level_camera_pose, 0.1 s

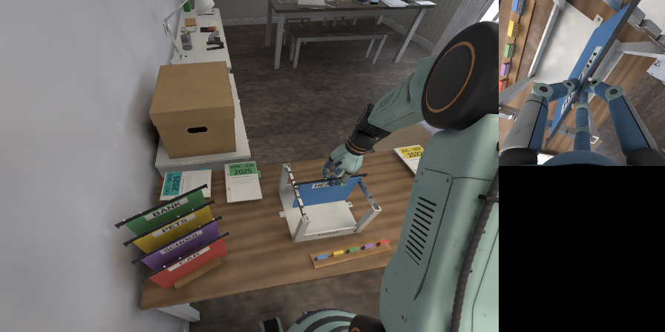R 280 595 433, -19 98 -3, -16 0 99, 0, tips 0 -11 146, 5 4 146, -5 4 145. Base. Camera 1538, 0 77 64, 100 0 0
R570649358481598497484500599000t500500500i500500500m500500500 B500500500

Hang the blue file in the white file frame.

R570650358481598497484500599034t500526482i469481470m531481471
